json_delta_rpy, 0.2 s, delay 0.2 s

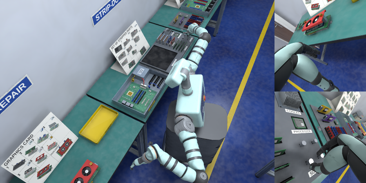R 144 -838 73, 0 0 -100, 23 -97 0, 13, tips 12 21 105, 13 57 106, 6 36 62. L 318 487 114, 0 0 -100, -87 -50 0, 81, tips 13 10 103, 18 -89 104, 3 -90 105. Base. Camera 143 913 1511, 19 -57 -80, -97 -23 -6

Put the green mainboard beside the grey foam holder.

{"right": {"middle": {"middle_x": 0.0, "middle_y": -0.1, "middle_z": 1.3}}}
